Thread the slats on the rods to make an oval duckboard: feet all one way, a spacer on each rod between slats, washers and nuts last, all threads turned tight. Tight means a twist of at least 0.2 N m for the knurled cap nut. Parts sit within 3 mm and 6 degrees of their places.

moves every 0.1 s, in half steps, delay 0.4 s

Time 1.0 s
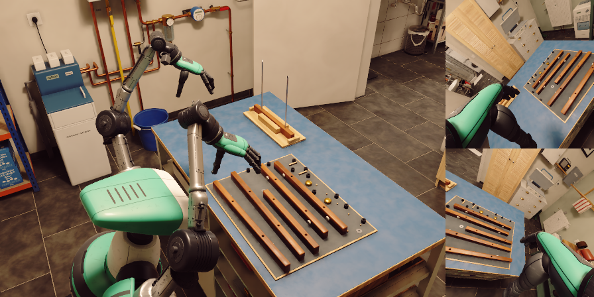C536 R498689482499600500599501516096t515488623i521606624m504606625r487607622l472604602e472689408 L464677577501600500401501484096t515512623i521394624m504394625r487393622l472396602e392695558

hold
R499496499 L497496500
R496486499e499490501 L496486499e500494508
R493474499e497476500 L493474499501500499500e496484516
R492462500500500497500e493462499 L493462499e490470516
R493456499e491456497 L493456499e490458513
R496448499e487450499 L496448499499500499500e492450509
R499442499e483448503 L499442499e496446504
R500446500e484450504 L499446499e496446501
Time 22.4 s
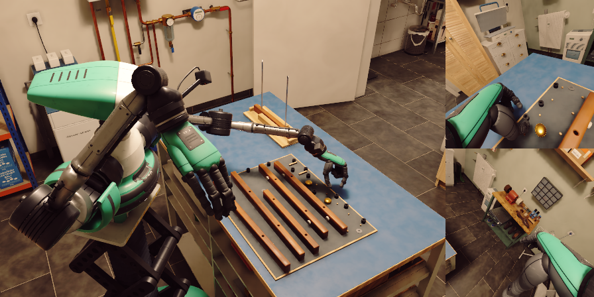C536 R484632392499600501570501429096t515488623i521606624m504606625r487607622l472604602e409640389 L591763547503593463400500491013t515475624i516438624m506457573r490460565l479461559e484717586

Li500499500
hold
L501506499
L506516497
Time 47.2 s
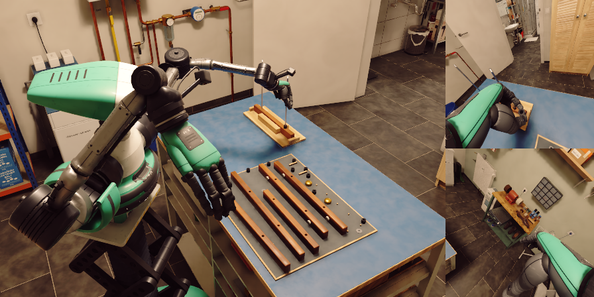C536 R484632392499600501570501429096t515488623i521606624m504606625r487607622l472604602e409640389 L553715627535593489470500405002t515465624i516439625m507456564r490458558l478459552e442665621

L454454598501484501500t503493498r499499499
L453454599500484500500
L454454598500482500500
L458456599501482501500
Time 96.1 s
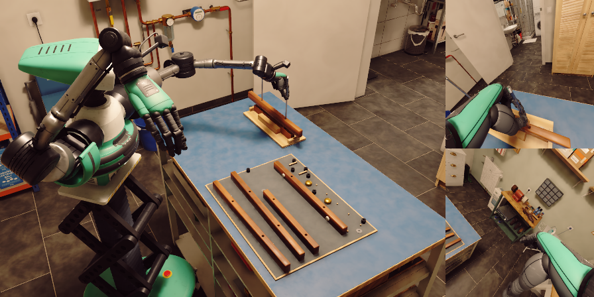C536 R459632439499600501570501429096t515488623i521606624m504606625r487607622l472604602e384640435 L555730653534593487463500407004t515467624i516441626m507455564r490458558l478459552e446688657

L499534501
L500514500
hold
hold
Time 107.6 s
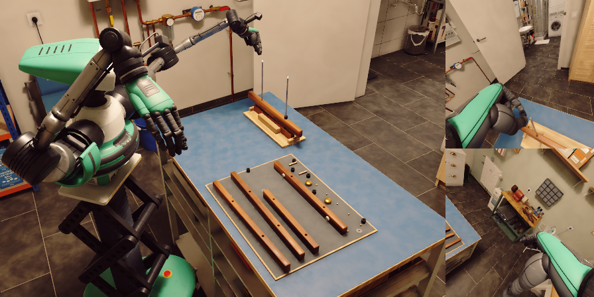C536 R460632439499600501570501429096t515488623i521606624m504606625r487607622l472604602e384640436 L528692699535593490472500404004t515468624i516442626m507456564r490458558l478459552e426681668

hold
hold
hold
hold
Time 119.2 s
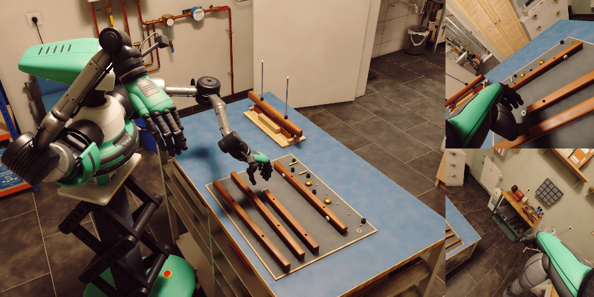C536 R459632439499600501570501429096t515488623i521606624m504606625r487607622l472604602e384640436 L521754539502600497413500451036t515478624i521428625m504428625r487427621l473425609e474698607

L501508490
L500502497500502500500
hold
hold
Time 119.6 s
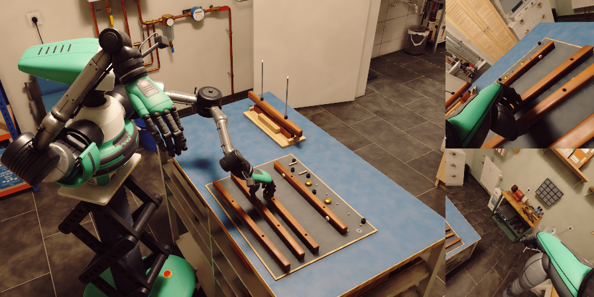C536 R460632439499600501570501429096t515488623i521606624m504606625r487607622l472604602e384640436 L522761527500600500409500458036t515478624i521428625m504428625r487427621l473425609e474701597

L504508496499494499500
L507518493499488499500
L506530494500490500500
L503536497500494500500
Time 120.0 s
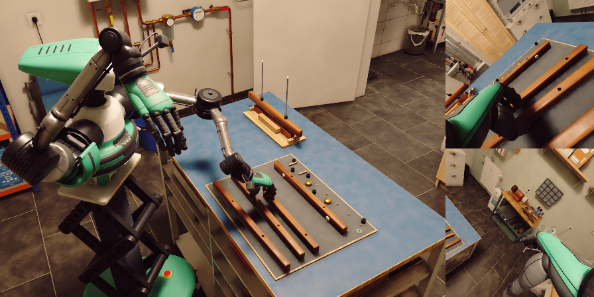C536 R459632439499600501570501429096t515488623i521606624m504606625r487607622l472604602e384640436 L522762526500600500409500459036t515478624i521428625m504428625r487427621l473425609e474701596

L501534499
L500524500
L499514501
hold
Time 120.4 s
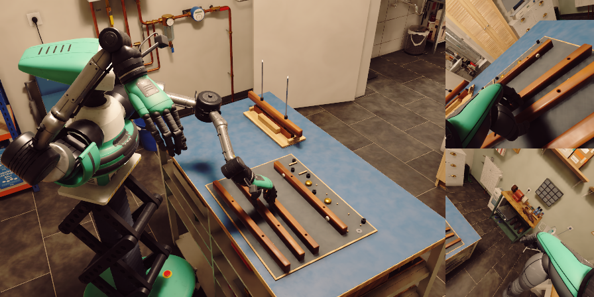C536 R459632439499600501570501429096t515488623i521606624m504606625r487607622l472604602e384640436 L523766525500600500411500454036t515478624i521428625m504428625r487427621l473425609e473704593

hold
Lt500498500i500502500m500502500r500503500l500502500
Lt500496500i500505500m500504500r500505500l500505500
Lm500504500
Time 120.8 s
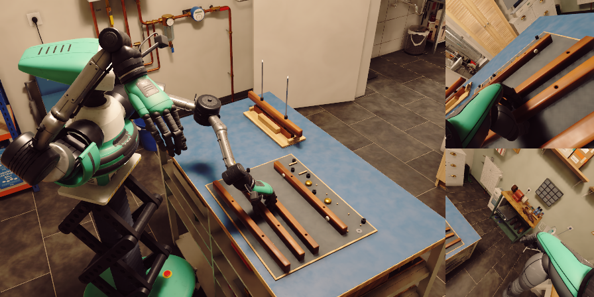C536 R459632439499600501570501429096t515488623i521606624m504606625r487607622l472604602e384640436 L523771525501600500411501453035t515478624i521428625m504428625r487427621l473425609e473705592

Lt500497500i500505500m500504500r500505500l500505500
Lt500497500i500505500m500504500r500505500l500505500
Lt500497500i500505500m500504500r500505500l500505500
Lt500497500i500505500m500504500r500505500l500505500
Lt500497500i500499500m500505500r500505500l500505500
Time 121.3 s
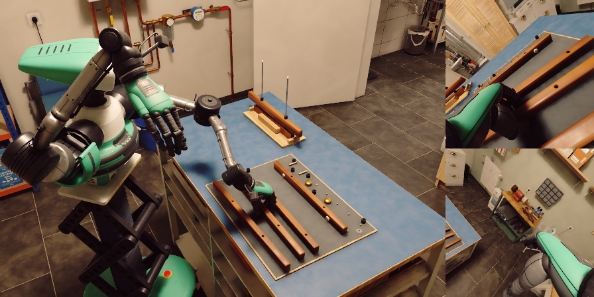C536 R460632439499600501570501429096t515488623i521606624m504606625r487607622l472604602e384640436 L523771525501600500411500453028t515475624i521432625m504432625r487431621l473430609e473705592

Lt500499500i500499500m500505500r500505500l500505500
Lt500498500i500503500m500500499r500501500
Lt501490498i500507499m500501499r501502499
Lt501483495i500510497m500502498r501503499
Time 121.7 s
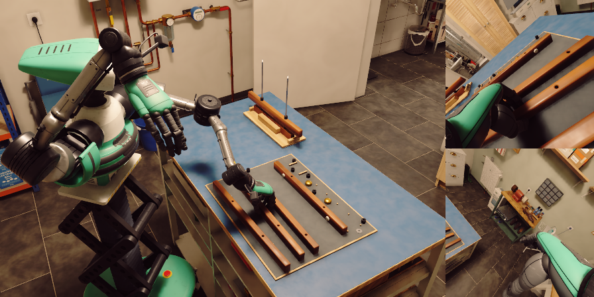C536 R460632439499600501570501429096t515488623i521606624m504606625r487607622l472604602e384640436 L523771525501600500411501453020t515472624i521437626m504437625r487437622l472436609e473705592

Lt501482495m500503499
Lt501482495i499510497m500505499r500503499l500502500
hold
Lm500504499
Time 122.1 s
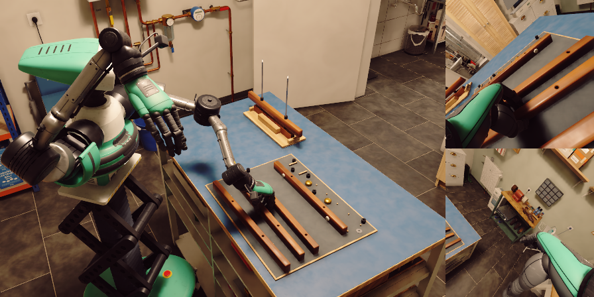C536 R459632439499600501570501429096t515488623i521606624m504606625r487607622l472604602e384640436 L523771525501600500411500454018t515471624i521439625m504438625r488439622l472440609e473705592

Ll501503499
L500498500
L501484501
L500464506
L503436517e510468524
L504418532e512458537
L509412551501500501500
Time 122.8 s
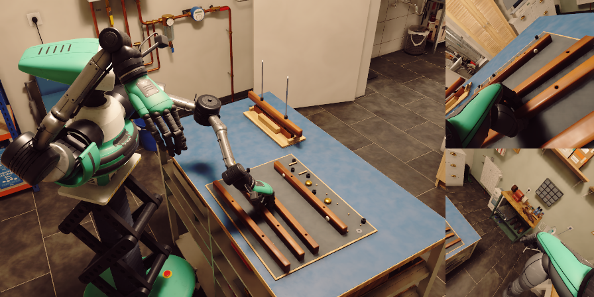C536 R460632439499600501570501429096t515488623i521606624m504606625r487607622l472604602e384640436 L523770525500600500411500454017t516471624i521439626m504439625r487439622l472441609e473705592

L510420566
L512432582
L515438590
L516442597e486470585
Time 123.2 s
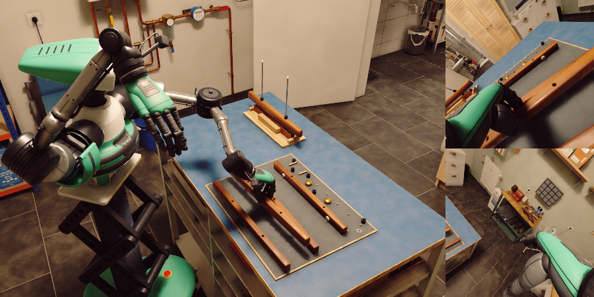C536 R460632439499600501570501429096t515488623i521606624m504606625r487607622l472604602e384640435 L524755531500600500411500454017t516471624i521438626m504439625r487440621l473442609e475698600

L516444600e479472586
L516444600e477470578
L515444599t499483494r500501500
L516442597500498500500
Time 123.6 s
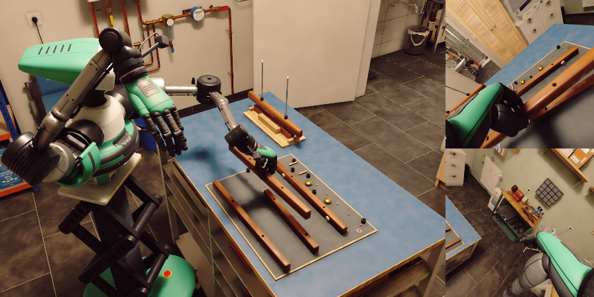C536 R460632439499600501570501429096t515488623i521606624m504606625r487607622l472604602e384640435 L527742549500600500411500454017t516471624i521438626m504439625r487440621l473442609e473692617

L515444599
L516442597
L516444597503500500500
L518442599
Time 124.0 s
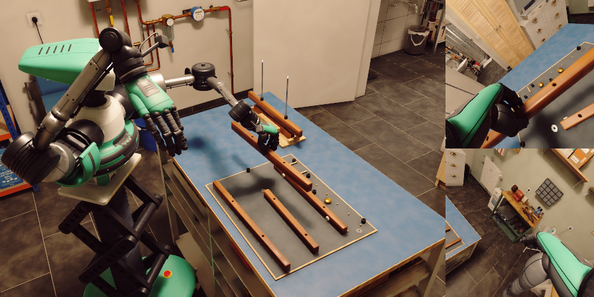C536 R460632439499600501570501429096t515488623i521606624m504606625r487607622l472604602e384640436 L530731570500600500412500453017t516470624i521438626m504439625r487440622l473442609e467687633

L516442600t499483495r500503499e461480546
L516442600e461480543
L515442599
L515446599
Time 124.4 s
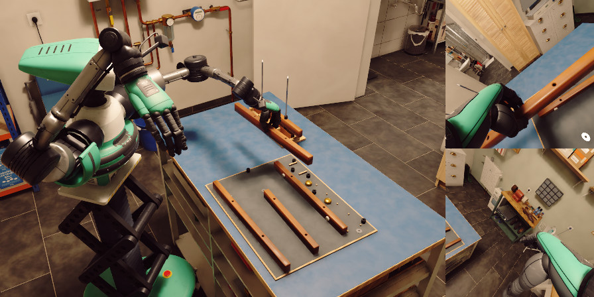C536 R460632439499600501570501429096t515488623i521606624m504606625r487607622l472604602e384640436 L534720590500600500412500453017t516470624i521438626m504439625r487439622l473442609e459684645

L518442599
L518442599501498499500
L516442597l499499500
L516442597
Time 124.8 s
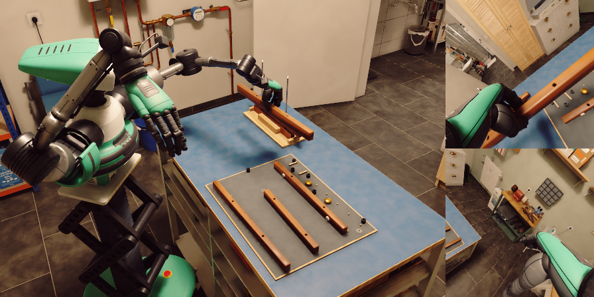C536 R459632439499600501570501429096t515488623i521606624m504606625r487607622l472604602e384640436 L537708611500600500412500453017t515471624i521438626m504439625r487440622l473443609e452681653

L515444599
L516452600501500501500
L516460603
L518470605e499486499
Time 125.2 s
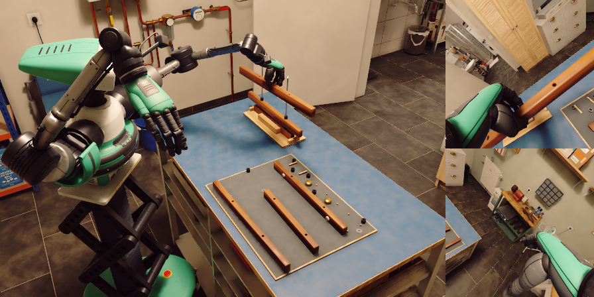C536 R460632439499600501570501429096t515488623i521606624m504606625r487607622l472604602e384640436 L540697631500600500412500453017t515471624i521438626m504439625r487440622l472442609e448680656

L518480605e497486497
L518490605500498500500
L516500597
L513500572
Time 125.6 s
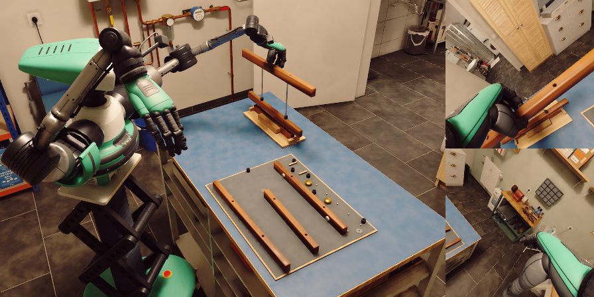C536 R460632439499600501570501429096t515488623i521606624m504606625r487607622l472604602e384640435 L543689653499600499412499453017t515471624i521438626m504439625r487440622l472441609e447678656

L509500545
L504498521
hold
L500498500500500500500
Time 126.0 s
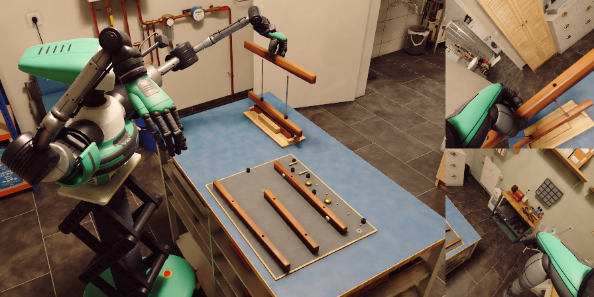C536 R460632439499600501570501429096t515488623i521606624m504606625r487607622l472604602e384640436 L546689672498600498412498452017t515471624i521438626m504439625r487440622l472441609e449675654

hold
hold
hold
L494500497501502499500
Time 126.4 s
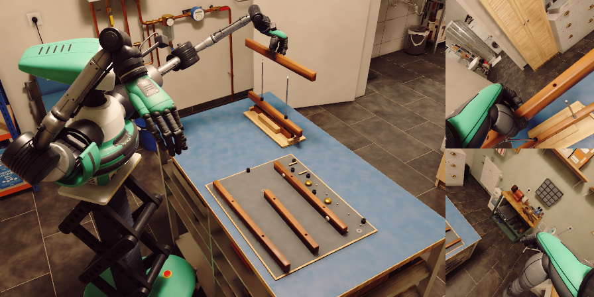C536 R459632439499600501570501429096t515488623i521606624m504606625r487607622l472604602e384640435 L547689675499600499412498452017t515471624i521438626m504439625r487440622l472441609e450675654

L490506493501504499500
L484512490501506499500
L483516489501508499500
L487520493501506499500
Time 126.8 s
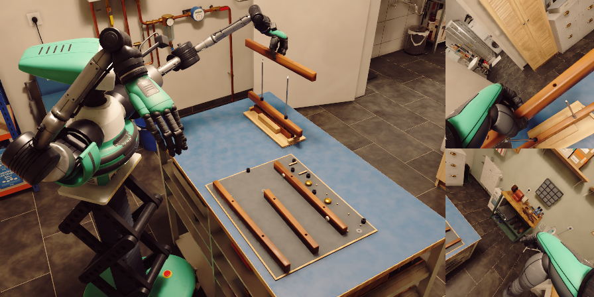C536 R460632439499600501570501429096t515488623i521606624m504606625r487607622l472604602e384640435 L547689675499600499412499453017t515471624i521438626m504439625r487440622l472441609e450675654

L493520496
L497518497500502500500
L499516499
L500514497
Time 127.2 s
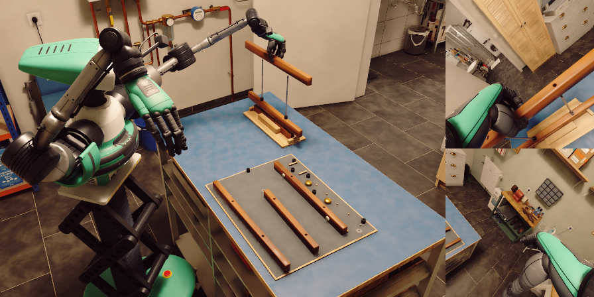C536 R459632439499600501570501429096t515488623i521606624m504606625r487607622l472604602e384640435 L544693673500600500410500457017t515471624i521438626m504439625r487440622l472441609e445678658

L499512499
Lt498483494r501503499l501500500
hold
hold
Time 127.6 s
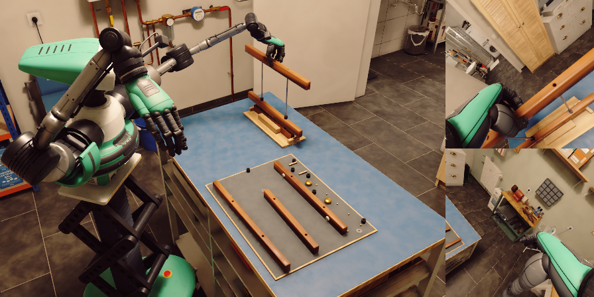C536 R460632439499600501570501429096t515488623i521606624m504606625r487607622l472604602e384640436 L544697673500600501409500458017t515471624i520438626m504439625r487440622l472441609e443679659

hold
hold
hold
hold
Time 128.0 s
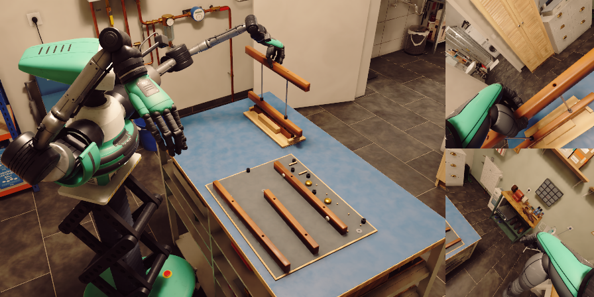C536 R460632439499600501570501429096t515488623i521606624m504606625r487607622l472604602e384640435 L544698673500600500409500458017t515470624i520438626m504439625r487440622l473441609e443680660

L499510499
L500530500
L500560500
L501582499
L499596499
L499598499
L499598499
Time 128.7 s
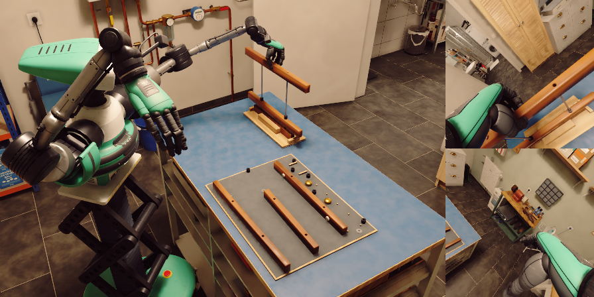C536 R459632439499600501570501429096t515488623i521606624m504606625r487607622l472604602e384640435 L544702673500600501410501457017t515470624i520438626m504439625r487440622l473441609e441681661

L499596499499500499500
L499588499
L499576499
L499554499
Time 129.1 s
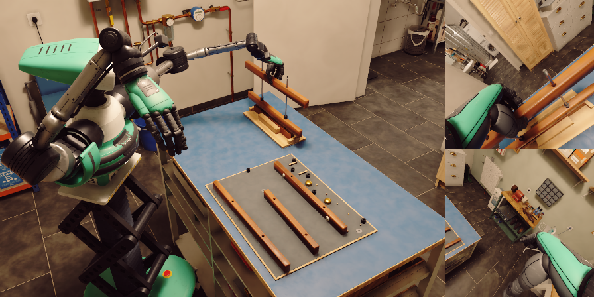C536 R460632439499600501570501429096t515488623i521606624m504606625r487607622l472604602e384640435 L544722674500600501410501457017t515470624i520438626m504439625r487440622l473441609e437684663

L500532497
L500512497
Lt500483495
hold
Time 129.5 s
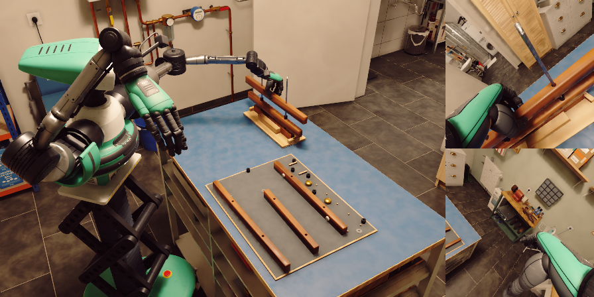C536 R460632439499600501570501429096t515488623i521606624m504606625r487607622l472604602e384640435 L544739674501600501410501457017t515470624i520438626m504439625r487440622l473441609e437686663

hold
L499498499t500492498i500506498m500502499r500501500
Lt500500499i500500501m500501500r500500501
Lt500501500i500499500m500499500r500499500l500499500
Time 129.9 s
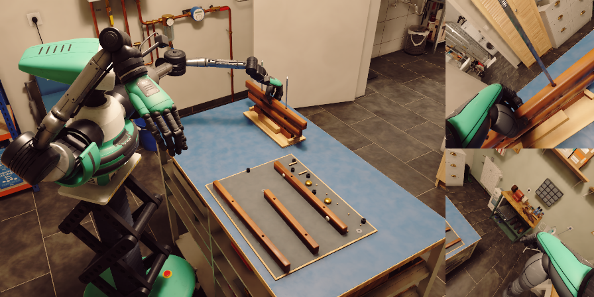C536 R460632439499600501570501429096t515488623i521606624m504606625r487607622l472604602e384640436 L544742674501600501410501457017t515470624i520438626m504439625r487440622l473441609e437687663

Lt500501500i500498500m500498500r500498499l500498500
Lt500501500i500498499m500497500r500497499l500497500
L500498500t500502500i500497500m500497500r500497500l500496500
Lt500508500i500490499m500491500r500490500l499488500
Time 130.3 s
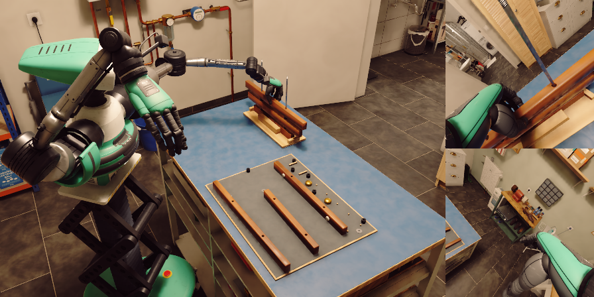C536 R460632439499600501570501429096t515488623i521606624m504606625r487607622l472604602e384640435 L544742674501600501410501457019t515472624i520437627m504438626r487439623l473441609e437687663

Lt500506500i500492499l499487500
Ll500490500
Li500499500
L500496500
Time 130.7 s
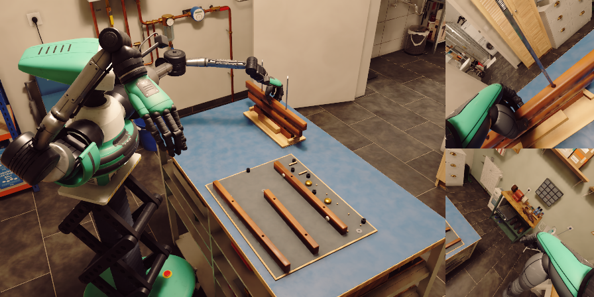C536 R459632439499600501570501429096t515488623i521606624m504606625r487607622l472604602e384640435 L544742673501600501410501457025t515474624i520434626m504435626r487436622l473437609e437687663

L500488500
L500474500
L499460501499502501500
L499458501
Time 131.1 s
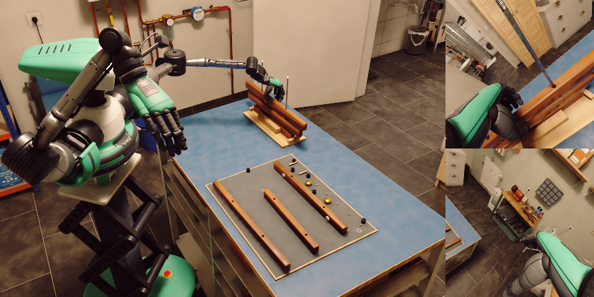C536 R459632439499600501570501429096t515488623i521606624m504606625r487607622l472604602e384640435 L544742674501600501410501457037t514479624i520427625m504427626r487428622l473425609e437687663

L501468501i501501500
L500482500
L500492500
hold
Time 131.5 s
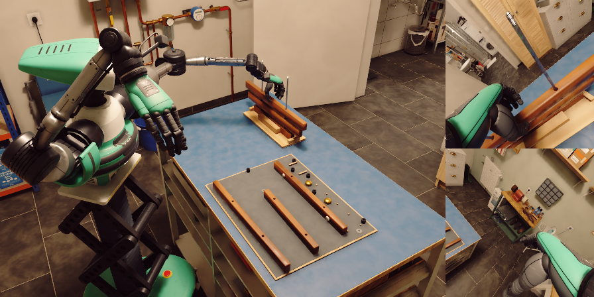C536 R459632439499600501570501429096t515488623i521606624m504606625r487607622l472604602e384640435 L544736674501600500409501458037t514479624i520427625m504427626r487427622l473425609e437686663

hold
hold
hold
hold
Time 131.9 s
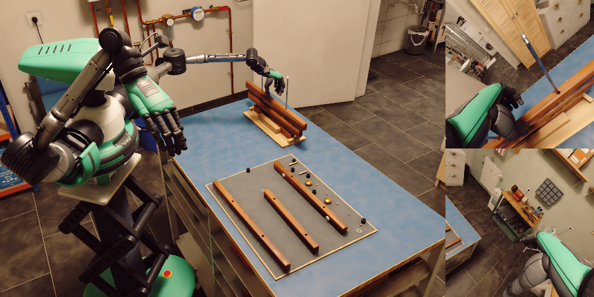C536 R460632439499600501570501429096t515488623i521606624m504606625r487607622l472604602e384640435 L544733674500600500409500458037t514479624i521428625m504427626r487427622l473425609e437686663

hold
L500502500
hold
L500500500
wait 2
Lt500503501i499495501m500504498r500501500
Lt500513502i497484502m501517487r501513493l501506499
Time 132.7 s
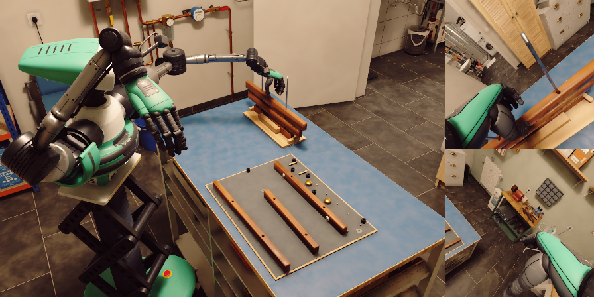C536 R459632439499600501570501429096t515488623i521606624m504606625r487607622l472604602e384640435 L544733674500600500409500458037t514479624i521428625m504427626r487427622l473425609e437686663

Lt501523501i496475500m502527469r502529475l504523491
Lt501527498i495476498m502524460r502530455l506534473
Lt501520497i497482496m502512467r502516459l504527458
Lr501504475l502511464
Li499497499m500501493l500501479
Lt500502500m500499496r500500494
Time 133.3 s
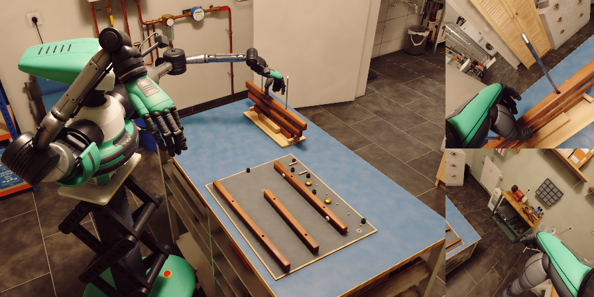C536 R459632439499600501570501429096t515488623i521606624m504606625r487607622l472604602e384640435 L544733674500600500409500458057t515501625i517403626m505454595r489457595l477450598e437686663

Lm500499497l501500497
hold
L499498499t500497501i500503501
L486492492t500492502i500508502
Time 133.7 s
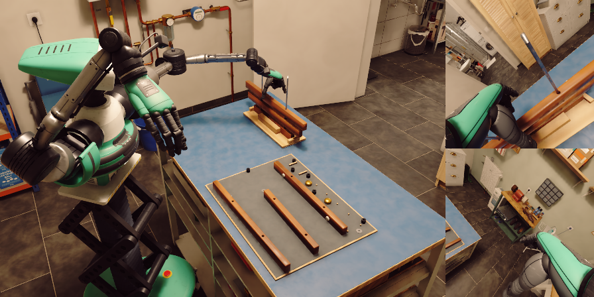C536 R459632439499600501570501429096t515488623i521606624m504606625r487607622l472604602e384640435 L544733674500600500409500458071t515512623i515395624m506458576r490460569l478461561e437686663

L469486483t500488501i500511501
L443476469t500487500i500512500
L428468457499500501500t500490500i500511500
L429470447497498500500t500489500i500513500e445492522
